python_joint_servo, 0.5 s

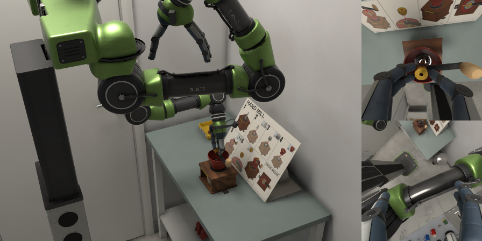R joints 14 81 134 -14 109 9, 245 -232 1626, 5 1 -100, 84 -54 4, 126, tips 0 -75 146, 12 74 147, -12 74 147. L joints -1 17 74 36 -97 83, 560 158 965, 1 6 -100, -17 -98 -6, 26, tips 0 23 145, 12 -20 147, -12 -21 146. Torso joints 830. Base. Camera -143 -1225 2103, 30 79 -54, 92 -38 -4
right.servo_j([0.246, 1.410, 2.334, -0.242, 1.906, 0.154])
right.gripper.move(0.126)
right.move_thumb(0.000, -0.075, 0.146)
right.move_index(0.012, 0.074, 0.147)
right.move_middle(-0.012, 0.074, 0.147)
left.servo_j([-0.012, 0.295, 1.299, 0.632, -1.686, 1.454])
left.gripper.move(0.026)
left.move_thumb(0.000, 0.023, 0.145)
left.move_index(0.012, -0.020, 0.147)
left.move_middle(-0.012, -0.021, 0.146)
torso.move(0.830)
base.move(0.000, 0.000, 0.000)

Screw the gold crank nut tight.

right.servo_j([0.245, 1.409, 2.333, -0.242, 1.909, 0.154])
left.servo_j([-0.078, 0.126, 1.522, 0.287, -1.064, 2.656])
left.gripper.move(0.020)
left.move_thumb(0.000, 0.020, 0.145)
left.move_index(0.012, -0.017, 0.147)
left.move_middle(-0.012, -0.018, 0.146)
